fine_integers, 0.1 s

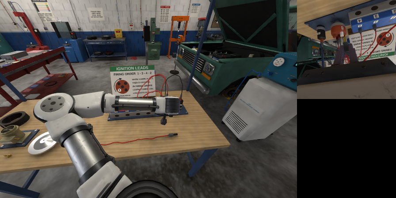R 715 -107 252, 77 -1 -64, -1 100 -3, 15. Base. Camera 256 -4 653, 79 -3 -62, -4 -100 0
71451,-10662,25171,-231,22639,-306,1454,0,0,0

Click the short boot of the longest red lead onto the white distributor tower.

77214,-13622,24678,306,21105,-161,25,1,-8,-3
